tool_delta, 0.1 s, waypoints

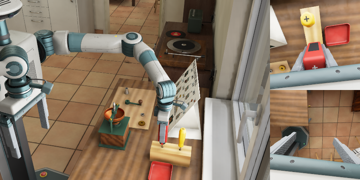R -308 620 693, 0 100 0, -36 0 -93, 128. L 138 944 1074, 1 100 0, -21 0 -98, 42. Base. Camera 1080, 0 54 84, 100 -1 0

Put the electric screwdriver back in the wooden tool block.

R500500500500500500500 L500500500500500500542 B500500500
